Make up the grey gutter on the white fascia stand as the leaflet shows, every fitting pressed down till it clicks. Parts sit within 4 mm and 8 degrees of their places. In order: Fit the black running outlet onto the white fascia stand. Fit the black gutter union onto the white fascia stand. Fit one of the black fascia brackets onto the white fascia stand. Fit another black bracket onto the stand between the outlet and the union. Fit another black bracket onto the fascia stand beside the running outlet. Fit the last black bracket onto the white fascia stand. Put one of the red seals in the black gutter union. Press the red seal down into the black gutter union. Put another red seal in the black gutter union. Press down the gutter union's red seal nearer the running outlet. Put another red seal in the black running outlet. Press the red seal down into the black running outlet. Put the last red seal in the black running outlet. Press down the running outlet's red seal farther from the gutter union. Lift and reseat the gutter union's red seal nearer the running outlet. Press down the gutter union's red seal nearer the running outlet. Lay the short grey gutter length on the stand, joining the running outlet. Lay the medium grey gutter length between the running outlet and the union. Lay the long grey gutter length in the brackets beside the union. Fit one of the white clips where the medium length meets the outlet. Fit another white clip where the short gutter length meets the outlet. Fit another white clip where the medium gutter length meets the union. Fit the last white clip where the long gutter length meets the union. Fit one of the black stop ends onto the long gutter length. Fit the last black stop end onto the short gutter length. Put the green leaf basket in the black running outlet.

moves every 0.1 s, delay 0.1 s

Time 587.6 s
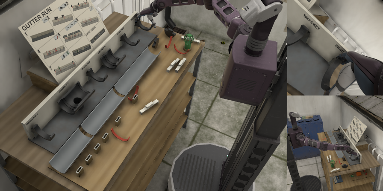C549 R506758610501600500413501549081t513480598i518601598m504598600r490592601l476591583e582695575

R500495500500500500500
R501484499500500500500m500494503e509488502
R503474496499500499500
R512476486m500502498
R524484478499502499500i500502498m500504497r500503498l500502498
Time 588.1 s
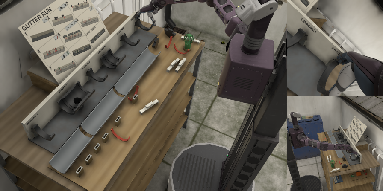C549 R506752610500600501413499549081t513479598i518600599m504592604r490592601l476591583e589690576

R534491472499503500500t500501501i500499500m499505497r500506497
R539495468499503500500t500502501i500498501r500505497l500503498
R540497466500503500500i500497502
R540498465500503500500
R540501465499503499500
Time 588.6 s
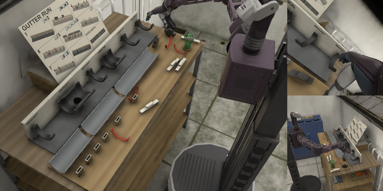C549 R523748597499600501415499553081t513481599i518598599m503597601r490598598l477593582e609692578

R541503465499503499500i500499500l500501499
R540506466500503500500
R540509466500504500500
R537514468499503499500
R533519471499502499500
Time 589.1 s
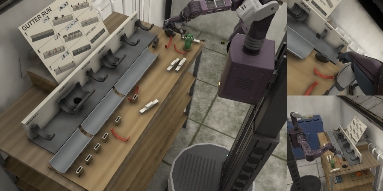C549 R544750579499600501419499559081t513481599i518597600m503597601r490598597l477593582e631700574

R524522479499502499500
R513520489
R504514495
hold
R499501499500500500500
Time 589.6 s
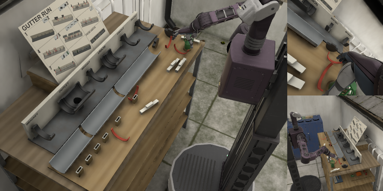C549 R555760570500600500421500561081t513481599i518597600m503597601r490598597l477593582e639703570

hold
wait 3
R499500500
R498500500
hold
hold
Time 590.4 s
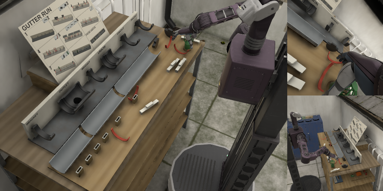C549 R555760570500600500421500561081t513481599i518597600m503597601r490598597l477593582e638703570

hold
R499508500
R499515500e494494503
R499517500e493492504
R499515499e493493504
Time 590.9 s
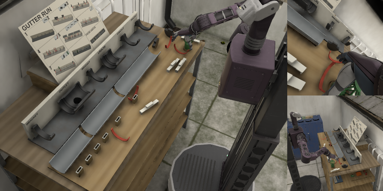C549 R554764571500600500421500561081t513481599i518597600m503597601r490598597l477593582e636701571

R499509499
hold
hold
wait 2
Rt496500500i500498501
Rt497505502
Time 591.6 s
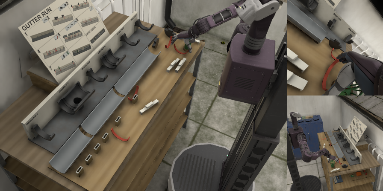C549 R554767571500600500421500561081t513481599i518597600m503597601r490598597l477593582e635700572

Rt498510504i500498501
Rt500507503i500498501
Rt500505502i500498501
Ri500498501
Ri500498501
Rt500502501i500498501
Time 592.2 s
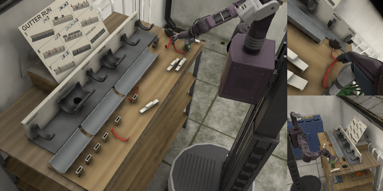C549 R554767571500600500421500561081t510490603i518593602m503597601r490598597l477594582e635700572

hold
R500500499t500501500i501498501
Rt500499500
Rt501498499
R499498499
R499486499
R497472498t500499500
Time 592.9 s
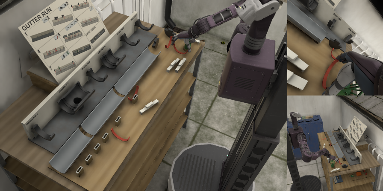C549 R554766570500600500421500561081t511488602i519591603m503597601r490598597l477594581e636700572

R492460496i500499501
R485454495500499500500
R476455492
R467460489
R459468487501499500500
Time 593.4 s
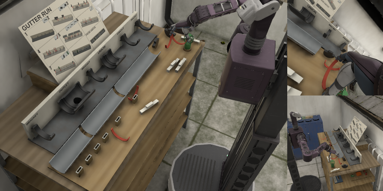C549 R547745568500600500420500560081t511487602i519591603m503597601r490598597l477594581e628697575

R454475485501498500500t500499500i501499500
R451481484500498500500i501498501
R450487483500498500500e445481502
R449492483
R449495483500498500500e447483493
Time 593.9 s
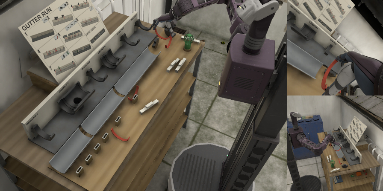C549 R524734561500600500419500558081t510485601i520590604m503597601r490598597l477594581e604690578

R449500482e449484489
R449502483500498501500e450487485
R450506484i501498501
R451509484501498501500t500499500
R451512484
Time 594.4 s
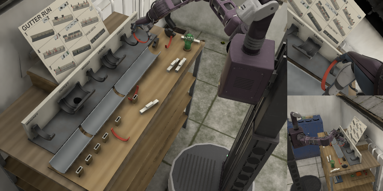C549 R497734552501600500417501556081t510485601i520590604m503597601r490598597l477594581e576683571

R452516484500499501500
R455521485500499501500
R460524487500498501500
R473524491
R486522495
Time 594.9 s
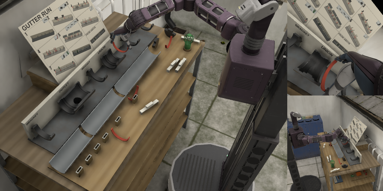C549 R470745544501600500415501553081t510484601i521589605m503597601r490598597l477594581e552690556

R495515498
R499508499
R501503499
R501502499
hold
